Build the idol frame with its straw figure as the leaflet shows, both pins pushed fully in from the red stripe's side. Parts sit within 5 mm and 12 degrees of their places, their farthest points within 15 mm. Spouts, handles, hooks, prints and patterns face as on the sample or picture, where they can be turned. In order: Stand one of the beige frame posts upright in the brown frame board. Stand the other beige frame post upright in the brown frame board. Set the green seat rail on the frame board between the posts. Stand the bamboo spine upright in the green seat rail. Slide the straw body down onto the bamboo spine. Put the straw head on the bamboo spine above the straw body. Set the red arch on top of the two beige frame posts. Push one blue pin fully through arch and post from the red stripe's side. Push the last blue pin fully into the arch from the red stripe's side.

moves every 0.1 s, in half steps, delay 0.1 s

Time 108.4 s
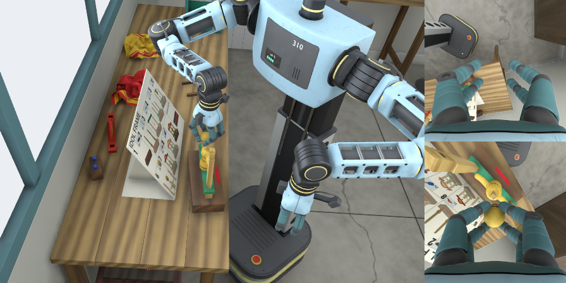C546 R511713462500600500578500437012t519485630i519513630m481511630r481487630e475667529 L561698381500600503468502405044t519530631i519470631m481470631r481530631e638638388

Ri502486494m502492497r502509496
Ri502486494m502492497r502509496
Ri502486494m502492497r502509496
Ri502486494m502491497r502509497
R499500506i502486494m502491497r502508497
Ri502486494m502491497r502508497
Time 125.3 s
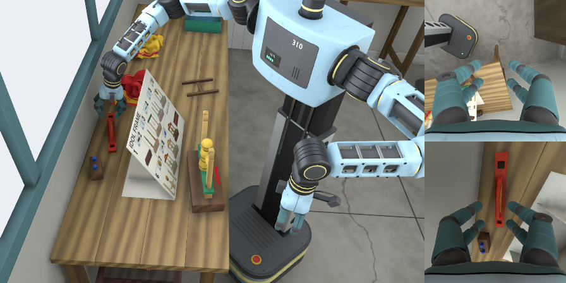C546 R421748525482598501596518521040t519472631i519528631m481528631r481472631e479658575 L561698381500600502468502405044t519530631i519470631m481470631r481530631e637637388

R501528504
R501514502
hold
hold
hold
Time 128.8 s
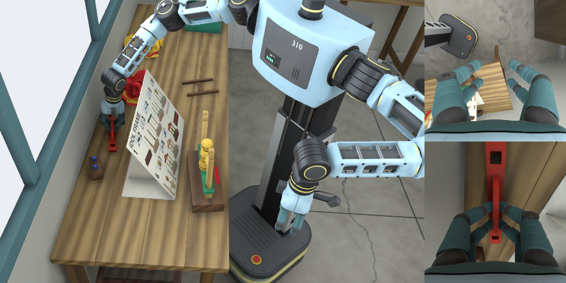C546 R422764524486599500597513521001t519493630i519509631m481509631r481492630e477666567 L561698381500600502468502405044t519530631i519470631m481470631r481530631e638638388

R504398502490506510500
R504366502477516513500
R510348500464526516500
R518340491462528513500
R526340482466524509500
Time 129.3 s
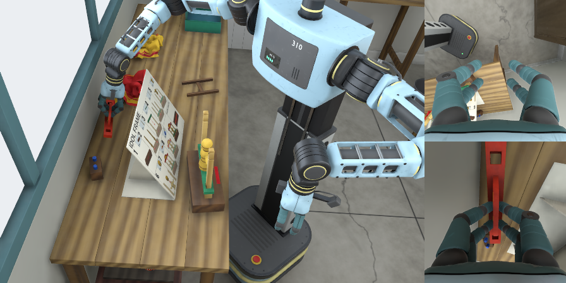C546 R422742524478597490597523511001t519493630i519509631m481509631r481492630e481655581 L561698381500600502468502405044t519530631i519470631m481470631r481530631e638638388

R536344468477518500500
R545348457488512494500
R557356447498504488500
R568364438509496483500
R582376429520490477500
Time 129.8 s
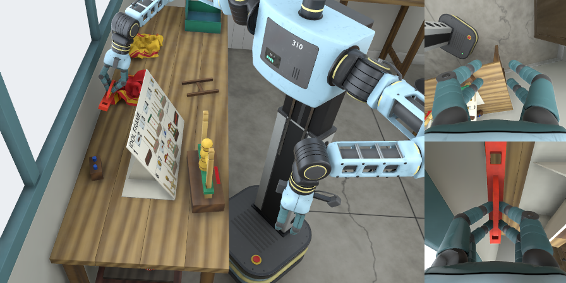C546 R430708517474594479597525495001t519493630i519509631m481509631r481492630e488645591 L561698381500600502468502405044t519530631i519470631m481470631r481530631e637638388

R592386423529484472500e437498418
R603400417532480469500
R612414413533480471500
R623434414527486479500
R633452414516490487500
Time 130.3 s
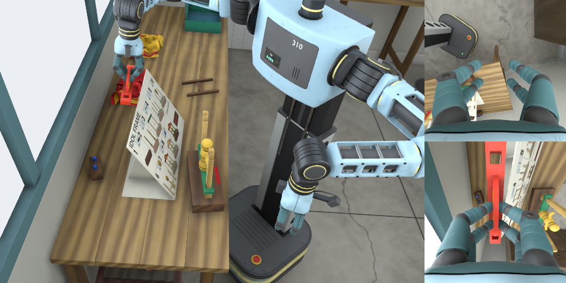C546 R450684500494600496600506508001t519493630i519509631m481509631r481492630e476645574 L561698381500600502468502405044t519530631i519470631m481470631r481530631e637637388

R640472419
R644490421502498496500e478484415
R645512428e482486414
R641530433e488494412
R628546446e493510418
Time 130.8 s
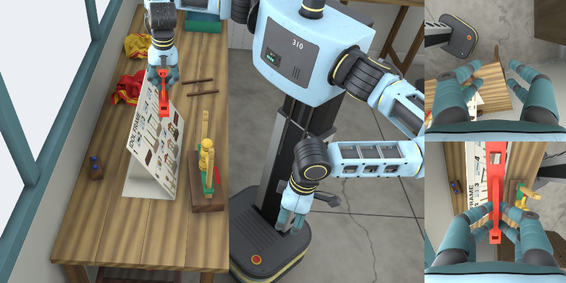C546 R480679482499600503599501512001t519493630i519509631m481509631r481492630e470643554 L561698381500600502468502405044t519530631i519470631m481470631r481530631e637637388

R613550456
R590548472t499527482i500459464m500459464
R567540482
R542528492
R524516498
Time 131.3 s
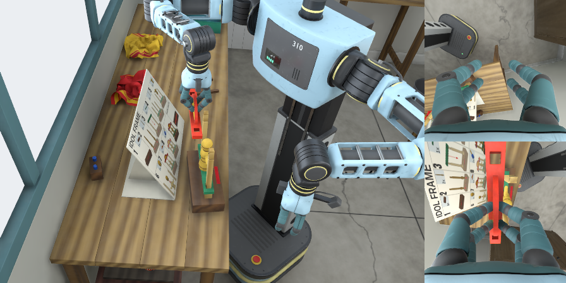C546 R502689473499600503599500512001t518492630i519509631m481509631r481492630e469646539 L561698381500600502468502405044t519530631i519470631m481470631r481530631e638638388

R513508500
R507504502
hold
hold
hold
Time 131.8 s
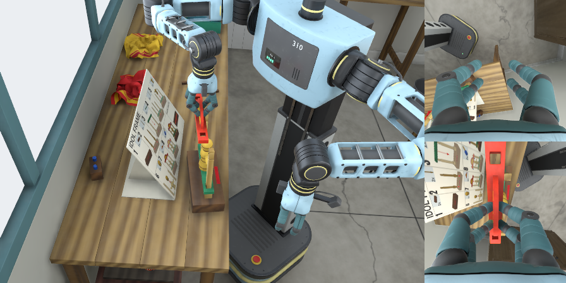C546 R505692472500600503599500512001t518492630i519509631m481509631r481492630e470647537 L561698381500600502468502405044t519530631i519470631m481470631r481530631e638638388

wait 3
R501500504
hold
hold
R500498503
hold
R501498502
R506500498
R512504493
R523510481
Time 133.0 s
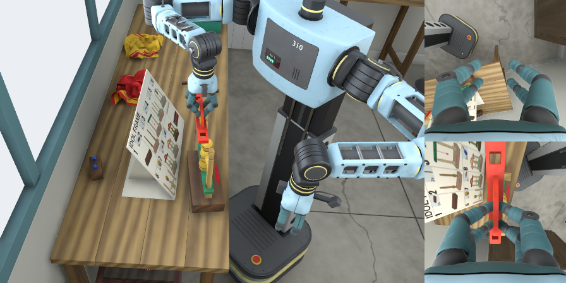C546 R506692472500600503599500512001t518492630i519509631m481509631r481492630e470647537 L561698381500600502468502405044t519530631i519470631m481470631r481530631e638638388

R533516474500500497500
R533518471
R528520477
R518516488
R507512497
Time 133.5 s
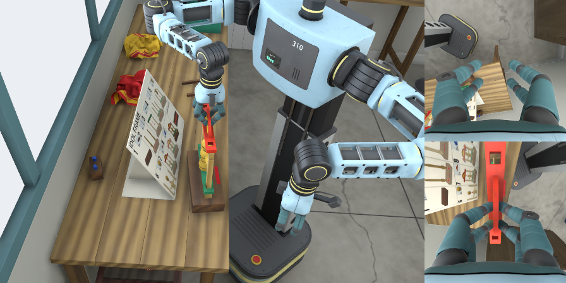C546 R512696466501600504599498512001t518492630i519509631m481509631r481492630e471649529 L561698381500600502468502405044t519530631i519470631m481470631r481530631e638638388

R501508502
R500508503t501527483
R501508504
R501508504
hold
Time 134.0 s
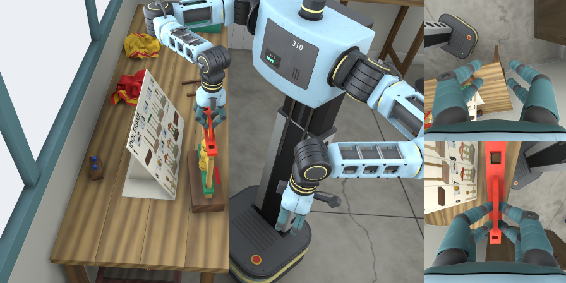C546 R512698466501600503599498512001t519492630i519509631m481509631r481492630e471650528 L561698381500600502468502405044t519530631i519470631m481470631r481530631e638638388

R500502503
hold
hold
hold
R500512503
R500526503
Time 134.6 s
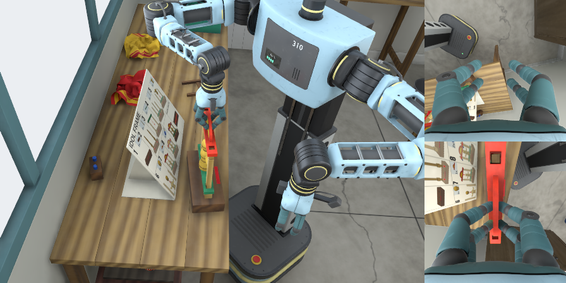C546 R512699466501600503599498512001t519492630i519509631m481509631r481492630e471651529 L561698381500600503468502405044t519530631i519470631m481470631r481530631e638638388

R500536503
R501540504
R501538504
R501532504
hold
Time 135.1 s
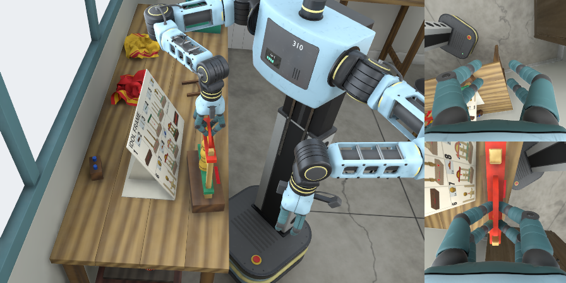C546 R512706466501600503599498512001t519492630i519509631m481509631r481492630e472654529 L561698381500600503468502405044t519530631i519470631m481470631r481530631e637638388

hold
R501506502t499528480i500459465m500459465
R501500502
R501498502
hold
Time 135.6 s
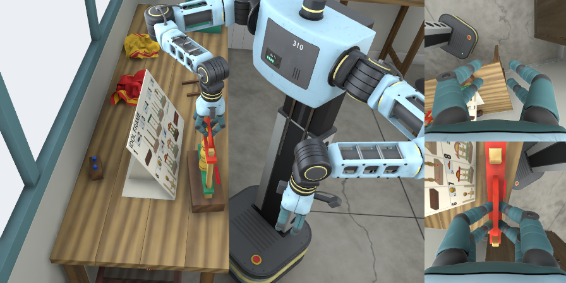C546 R512706466501600503599498512001t519492630i519509630m481509630r481492630e472654529 L561698381500600502468502405044t519530631i519470631m481470631r481530631e637638388

hold
R501502502t500522486i500467476m500467476r500533476
Rt500508496i500487494m500487494r500513494
Rt500499500i500501500m500501500r500499500
R501500502t500497500i500503500m500503500r500497500
Rt500495500i500505500m500505500r500495500
R501496502t500488501i500512500m500512500r500487500
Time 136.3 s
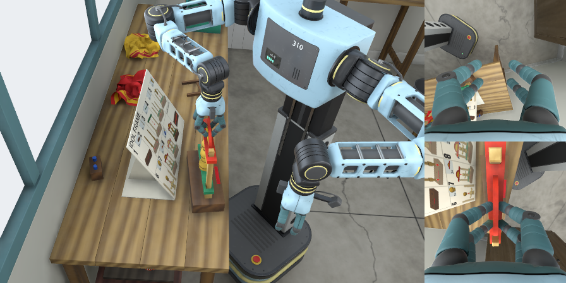C546 R512706465501600503599498512005t519490630i519511631m481511631r481489631e472654529 L561698381500600502468502405044t519530631i519470631m481470631r481530631e637638388

R501488504t500488501
R501476504t500492501i500507500m500508500r500492500
R498448504503500500500m500503500
R488422502507500502500e499458486
R462420500525498506500e502438470
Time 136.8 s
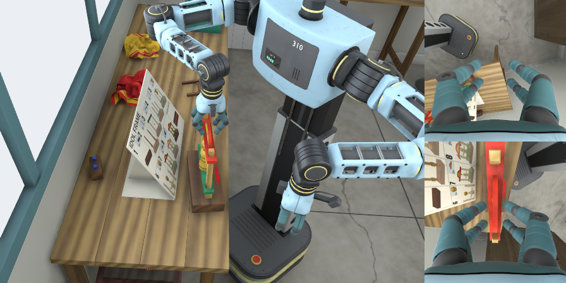C546 R512702465501600504599498512028t519478631i519522631m481522631r481478631e472653528 L561698381500600502468502405044t519530631i519470631m481470631r481530631e638638388

R437436502542494507500e511418456 Le496498498
R438458503542496507500e512428460
R456474502528498506500e510448474
R478488505514500504500
hold
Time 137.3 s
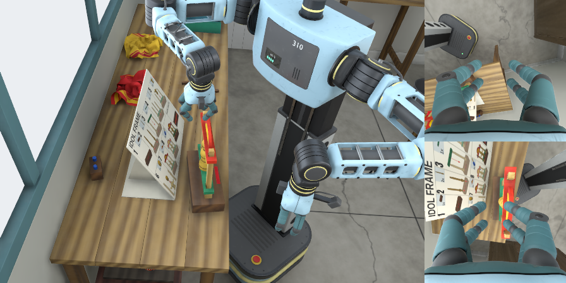C546 R502690466497596526599499514028t519478631i519522631m481522631r481478631e473639522 L561698381500600502468502405044t519530631i519470631m481470631r481530631e637638388

hold
hold
hold
hold
hold
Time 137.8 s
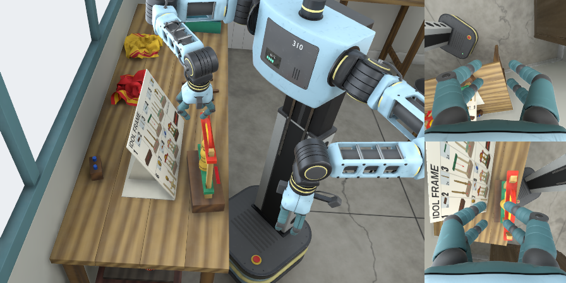C546 R501689466496596529599500514028t519478631i519522631m481522631r481478631e473637521 L561698381500600502468502405044t519530631i519470631m481470631r481530631e638638388

B503497500
B509489499
B515482499
B516482499
B509490499
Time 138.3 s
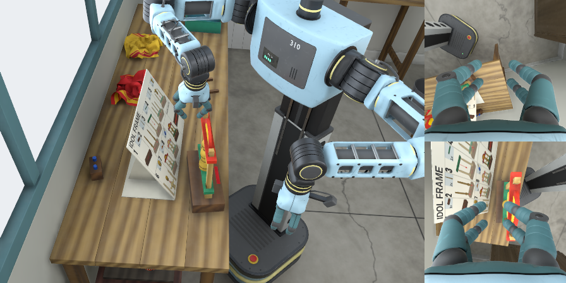C546 R497689467495596529599501514028t519478631i519522631m481522631r481478631e468638522 L557698382499600503468502405044t519530631i519470631m481470631r481530631e632638389

hold
hold
hold
hold
hold
